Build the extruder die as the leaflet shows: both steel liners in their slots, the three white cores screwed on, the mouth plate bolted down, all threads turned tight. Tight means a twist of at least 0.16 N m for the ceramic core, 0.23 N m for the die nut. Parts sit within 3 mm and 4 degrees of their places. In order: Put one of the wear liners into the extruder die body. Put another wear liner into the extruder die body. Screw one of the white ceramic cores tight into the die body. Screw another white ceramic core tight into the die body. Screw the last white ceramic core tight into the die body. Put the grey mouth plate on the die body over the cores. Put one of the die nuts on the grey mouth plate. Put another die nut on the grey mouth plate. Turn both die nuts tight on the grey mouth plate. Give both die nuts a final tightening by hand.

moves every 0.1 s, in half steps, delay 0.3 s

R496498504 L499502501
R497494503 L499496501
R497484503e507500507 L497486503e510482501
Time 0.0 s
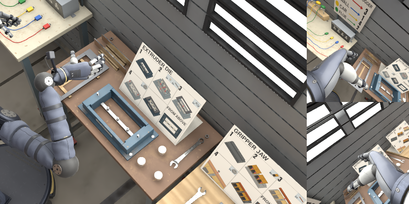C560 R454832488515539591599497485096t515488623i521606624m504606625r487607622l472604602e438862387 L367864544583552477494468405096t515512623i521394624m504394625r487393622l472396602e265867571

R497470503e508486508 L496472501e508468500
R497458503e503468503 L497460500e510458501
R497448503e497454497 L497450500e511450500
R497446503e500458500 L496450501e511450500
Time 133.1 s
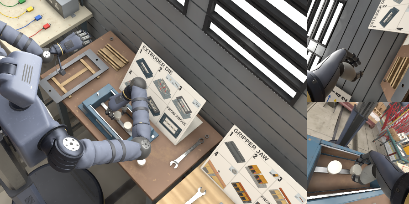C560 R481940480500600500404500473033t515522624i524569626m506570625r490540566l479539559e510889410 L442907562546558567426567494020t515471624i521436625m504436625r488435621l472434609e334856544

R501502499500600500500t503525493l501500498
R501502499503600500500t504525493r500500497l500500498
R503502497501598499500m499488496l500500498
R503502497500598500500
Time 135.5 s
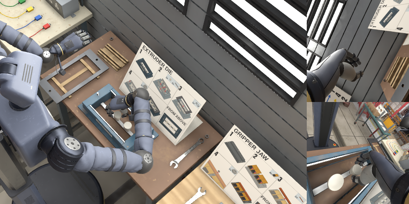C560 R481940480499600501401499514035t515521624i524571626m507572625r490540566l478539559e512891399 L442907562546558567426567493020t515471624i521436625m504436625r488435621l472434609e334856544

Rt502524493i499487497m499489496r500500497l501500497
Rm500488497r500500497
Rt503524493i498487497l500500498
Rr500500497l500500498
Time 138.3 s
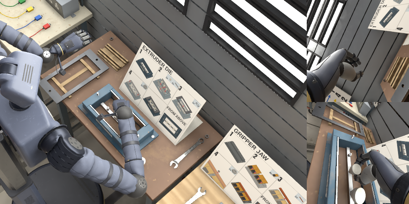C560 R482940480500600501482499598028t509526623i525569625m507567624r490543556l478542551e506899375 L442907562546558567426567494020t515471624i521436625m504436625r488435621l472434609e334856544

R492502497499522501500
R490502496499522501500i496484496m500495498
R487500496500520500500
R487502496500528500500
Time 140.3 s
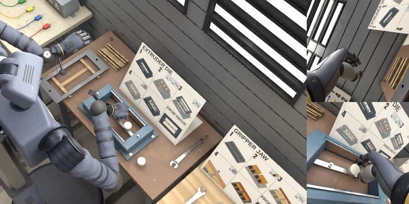C560 R484940479501600501585498553013t502535622i525566626m506560624r490543556l478542551e481919388 L442906561546558567426567494020t515471624i521436625m504436625r488435621l472434609e334856544

R501502499500500500500
Rt510505500i498493498m500499500r500500501l501500501
hold
Ri499494498m500499500
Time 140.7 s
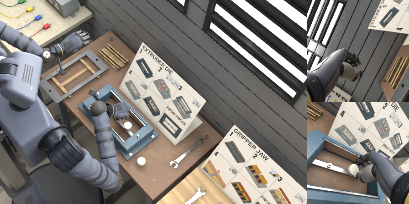C560 R484940478502600501585498552013t506534623i525564626m506560624r490543557l478541552e481919387 L442906561546558568426567494020t515471624i521436625m504436625r488435621l472434609e334856544

hold
R492504506t508505499i499495499
R482504510499500504500t508498501i499502500m501507501r500500502l500500502
R477504511499480504500t508489501i500509500m501514501r500498506l501498505
R480504511497436503500t508485501i500511499m500516501r500499504l500499503
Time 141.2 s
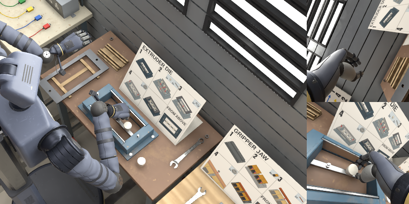C560 R485940478502600501586497552013t507533624i524562626m506558624r490543558l479541553e481919386 L442906561546558567426567494020t515471624i521436625m504436625r488435621l472434609e334856544

R487504507499402501500t510486501i500509499l500499502
R496504501499390501500t509492500i500506499r500500502l500500502e585444466
R501504496500388503500t503497500i500502500
R506504494500390503500t500501500
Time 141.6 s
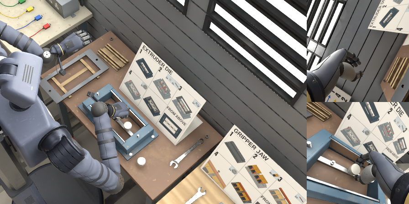C560 R482940479501600500573499568033t509523624i524571626m507570625r490541563l479540557e484917385 L442906561546558567426567494020t515471624i521436625m504436625r488435621l472434609e334856544

R503504494500392503500i500499500r500500502l500500501
R500502497501396501500
R501502499501398501500r500499501
R503502497500396503500
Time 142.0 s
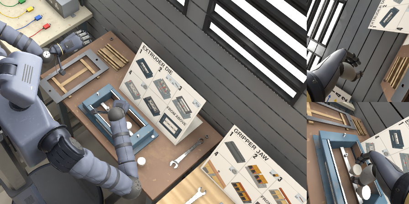C560 R482940480501600500490501600044t516517624i524576625m506575625r490541564l479540558e506899376 L442906561546558568426567494020t515471624i521436625m504436625r488435621l472434609e334856544

R503502497500394503500
R501502499500392503500
R499502499499400501500t500505500i500496500m500495500
R499502499499436501500t500508500i500492500m500492500
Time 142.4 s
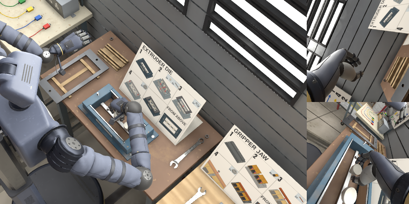C560 R482940480501600500431501572042t515518624i524575625m506575625r490540566l478540559e512892383 L441906562546558567426567494020t515471624i521436625m504436625r488435621l472434609e334856544

R500502497499474501500t500507499i500497500m500497499
R501502496t499499500i500498500m500497500
R501502496500502500500t500507499i499497500m500497499
Rt501517496i499492498m500491497r500500497l501500498
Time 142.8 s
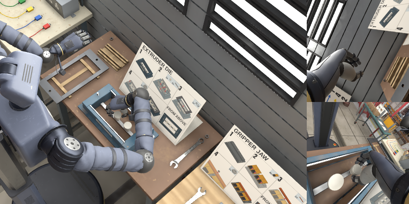C560 R482940480500600500401500515035t516522624i524572625m506571625r490540566l478540559e513889399 L442907562546558567426567493020t515471624i521436625m504436625r488435621l472434609e334856544

Rt503526492i499488497m500487495
Rr500500497l501500497
Rt502525492i499488497m500487496r500500497
R500502497500506500500i498488497r500500497l500500498
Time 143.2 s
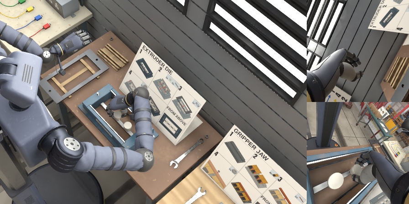C560 R482940480500600500401500514032t515523624i523570625m506570625r490540565l479540559e513889399 L442906561546558567426567494020t515471624i521436625m504436625r488435621l472434609e334856544

R500502497500526500500r500500497l500500498
R500502497501548501500
R501502499501558501500t505525492r500501497l500501498e500504469
R503502500500560500500
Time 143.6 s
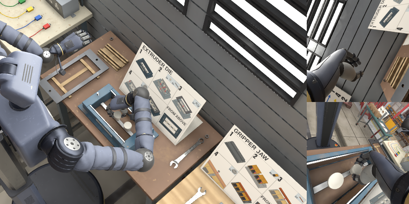C560 R482940480500600500401500515030t515525624i524569625m506570625r490540561l479540556e513889399 L442907562546558567426567494020t515471624i521436625m504436625r488435621l472434609e334856544

R503502503501560499500t513525493i498491498m498485495l500501498
R504502501501558499500t516525493r499501498l500501498
R503500500500542500500t518525493i497490497
R501500496500528500500
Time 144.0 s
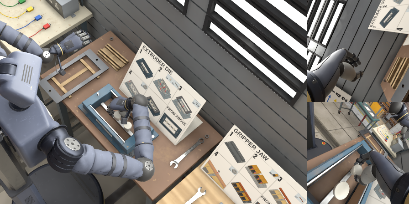C560 R481940479500600500414500552029t506525623i524567625m507571625r490541558l479541553e513890389 L442906561546557567426567494020t515471624i521436625m504436625r488435621l472434609e334856544

R499502493500522500500t519524492i497487496m500490496r500502499
R497502492500520500500
R496500493500520500500
R496500493500522500500t520524492i497486496
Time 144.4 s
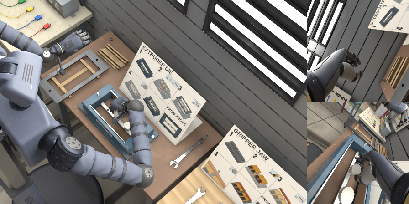C560 R482940480500600500435500576026t507527623i525569625m505566625r490541556l478542551e513891383 L442907562546558567426567493020t515471624i521436625m504436625r488435621l472434609e334856544

R493502490499522501500
R492502489499520501500
R490500490499520501500i497485496m500494498
R490500490497520500500
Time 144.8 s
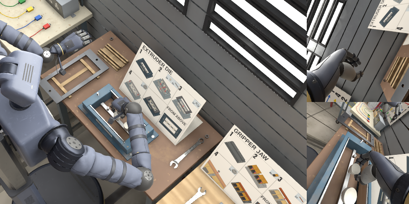C560 R483940481500600501447499585024t508528623i524569625m506564624r490543556l478542551e512892380 L442907562546558567426567493020t515471624i521436625m504436625r488435621l472434609e334856544

R490502490497520500500
R490502490499524501500t519521493i497484495m500495498
R487502490500538500500
R484500490500552500500t518518494i497484495m500498499
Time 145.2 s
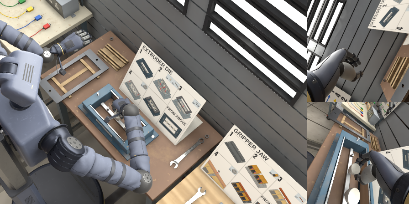C560 R483940481500600501460499592023t508529623i524570625m506564624r490543556l478542551e511893378 L442907562546558567426567493020t515471624i521436625m504436625r488435621l472434609e334856544

R484500490499558501500t509515496i498490498m500497499
R483500492499560501500t509513497i499491498
R482500493499560501500t510510497m500499500
R483500494499560501500t512512497i499487497m500495499
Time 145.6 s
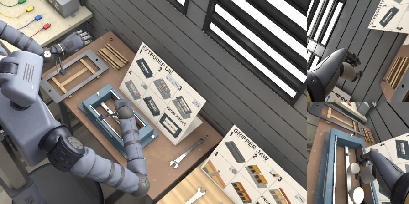C560 R484940480501600501492499600017t507533622i523569625m506560622r490543556l478542551e506899375 L442907562546558567426567494020t515471624i521436625m504436625r488435621l472434609e334856544

R483498494499560501500t513509499i499488498m500496500
R483498497499558499500t513506500i499490498e452548559
R480498497499558499500t513501502i499492499m500500501e450544566
R479498499499558501500t513498502i499495499m501502501
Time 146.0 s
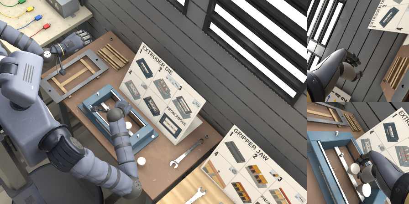C560 R484940480500600501531499595011t502538620i524568625m506560623r490543556l478542551e499905376 L442907562546558567426567494020t515471624i521436625m504436625r488435621l472434609e334856544

R480498500499558501500t513495503i499496499m501503501
R479498501499552501500t513492503i499497499m500503501r500499501l500500501 L496500499
R479498504500532500500t513493504i499496500m500500501r500499503l501499502
R477500506499510499500r500499504l501499503
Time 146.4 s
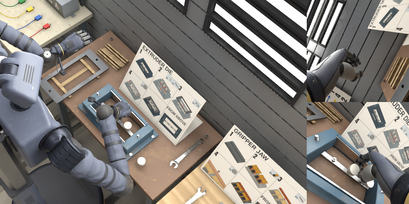C560 R484940479500600501569499572006t502541620i524565625m506558623r490543556l478542551e491913382 L442907561546558567426567494020t515471624i521436625m504436625r488435621l472434609e334856544

Rt514495504r500499504l501499503
Rt514494503i500496499r500499503l500499503
R497500500500500500500r500499503l500499503
Rt514494503m500501500
